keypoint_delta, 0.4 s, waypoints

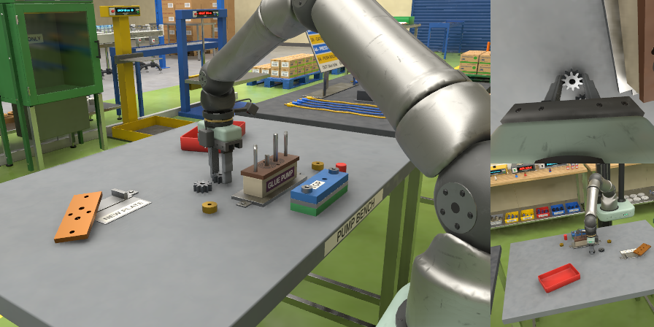R -61 367 999, 1 100 0, 61 0 -79, 39. Base. Camera 383, 0 32 95, 100 1 0

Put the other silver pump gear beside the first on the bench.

R500501500491501512509501488
